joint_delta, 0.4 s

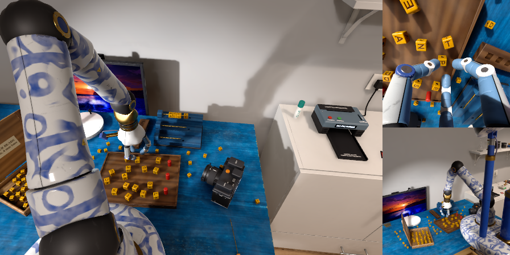R joints -28 42 -24 116 36 25 -10, 489 59 60, 9 -1 -100, 97 -22 8, 25, tips 0 -21 147, 18 10 146, -18 10 147. Torso joints 589. Base. Camera -78 -167 731, 73 3 -68, 7 -100 3

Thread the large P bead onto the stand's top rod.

R512497513500489496467499t500500500i500500500m500500500 B500500500
